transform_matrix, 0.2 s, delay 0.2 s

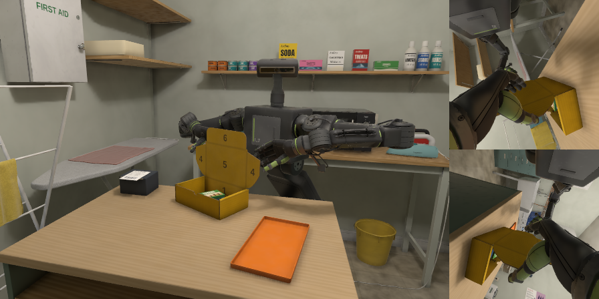R 380 -83 163, 64 60 -48, -69 72 -2, 96, tips 15 -17 120, 21 107 124, 4 112 123, -12 112 119, -28 109 99. L 363 197 159, 72 -51 -47, 58 81 2, 72, tips 18 3 125, 21 -84 125, 4 -85 125, -13 -85 121, -29 -90 109. Base. Camera 1188 861 445, -68 -70 -21, -72 69 1
right matrix: -0.336 -0.691 0.641 0.380 -0.344 0.723 0.599 -0.083 -0.877 -0.019 -0.480 0.163; gripper: 0.096; thumb: 0.015 -0.017 0.120; index: 0.021 0.107 0.124; middle: 0.004 0.112 0.123; ring: -0.012 0.112 0.119; little: -0.028 0.109 0.099
left matrix: -0.370 0.584 0.723 0.363 0.291 0.811 -0.507 0.197 -0.883 0.023 -0.470 0.159; gripper: 0.072; thumb: 0.018 0.003 0.125; index: 0.021 -0.084 0.125; middle: 0.004 -0.085 0.125; ring: -0.013 -0.085 0.121; little: -0.029 -0.090 0.109
base: 0.000 0.000 0.000

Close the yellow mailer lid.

right matrix: -0.336 -0.691 0.640 0.380 -0.344 0.723 0.599 -0.083 -0.877 -0.019 -0.481 0.163; index: 0.021 0.112 0.121
left matrix: -0.369 0.584 0.723 0.363 0.291 0.811 -0.507 0.197 -0.883 0.023 -0.470 0.159; gripper: 0.084; thumb: 0.018 0.021 0.120; index: 0.021 -0.080 0.126; middle: 0.004 -0.080 0.125; ring: -0.013 -0.081 0.121; little: -0.029 -0.090 0.108
base: 0.000 0.000 -0.001
